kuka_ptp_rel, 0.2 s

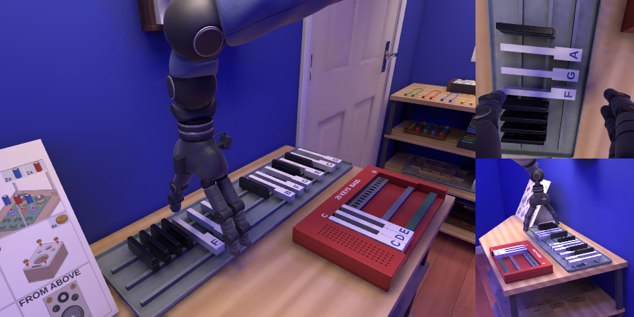R joints 111 6 -120 81 -65 25 -20, 848 72 70, -1 0 -100, -100 -8 1, 152, tips 0 -92 176, 15 90 178, -15 90 178. Torso joints 577. Base. Camera 442 356 438, 66 -61 -43, -69 -72 -3

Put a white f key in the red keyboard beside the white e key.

PTP_REL {A1 -1.00, A2 -1.32, A3 -0.85, A4 -3.80, A5 0.09, A6 0.90, A7 -2.13}
